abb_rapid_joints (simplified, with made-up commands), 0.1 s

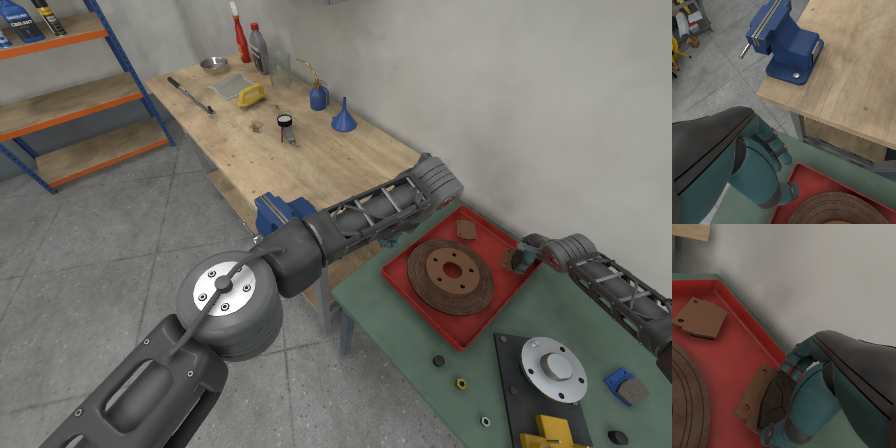R joints 67 48 -91 51 61 -37 47, 685 -515 68, 0 1 -100, 90 -44 0, 66, tips 15 6 125, 23 89 125, 6 86 125, -10 43 56. L joints 86 -17 -92 36 75 -89 153, 635 -126 240, 25 -44 -87, 4 -89 46, 23, tips 15 -28 124, 20 -66 126, 3 -66 126, -12 -66 122. Torso joints 442. Base. Camera 234 5 779, 61 4 -79, 7 -100 0
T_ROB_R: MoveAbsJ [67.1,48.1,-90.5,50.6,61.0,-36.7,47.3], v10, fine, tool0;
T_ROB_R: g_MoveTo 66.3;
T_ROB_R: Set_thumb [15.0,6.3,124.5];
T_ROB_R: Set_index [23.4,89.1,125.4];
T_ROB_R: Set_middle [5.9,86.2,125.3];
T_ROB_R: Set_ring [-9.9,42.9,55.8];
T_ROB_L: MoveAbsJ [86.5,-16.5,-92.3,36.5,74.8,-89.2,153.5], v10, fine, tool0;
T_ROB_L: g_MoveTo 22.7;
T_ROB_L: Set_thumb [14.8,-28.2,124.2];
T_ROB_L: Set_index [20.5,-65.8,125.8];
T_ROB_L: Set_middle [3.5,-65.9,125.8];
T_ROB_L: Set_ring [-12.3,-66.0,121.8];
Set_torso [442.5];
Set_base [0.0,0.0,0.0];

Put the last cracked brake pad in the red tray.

T_ROB_R: MoveAbsJ [67.1,45.8,-90.4,47.1,60.5,-37.2,47.7], v150, fine, tool0;
T_ROB_R: g_MoveTo 51.5;
T_ROB_R: Set_thumb [16.8,34.7,121.3];
T_ROB_R: Set_index [22.4,75.0,125.3];
T_ROB_R: Set_middle [5.9,72.0,123.0];
T_ROB_R: Set_ring [-9.9,42.9,55.7];
T_ROB_L: MoveAbsJ [86.4,-16.8,-92.3,36.0,74.8,-89.1,153.3], v20, fine, tool0;
T_ROB_L: g_MoveTo 22.5;
T_ROB_L: Set_thumb [15.0,-29.0,124.3];
T_ROB_L: Set_index [20.5,-66.3,125.8];
T_ROB_L: Set_middle [3.4,-66.3,125.8];
T_ROB_L: Set_ring [-12.3,-65.8,121.8];
Set_base [0.0,-0.1,0.0];
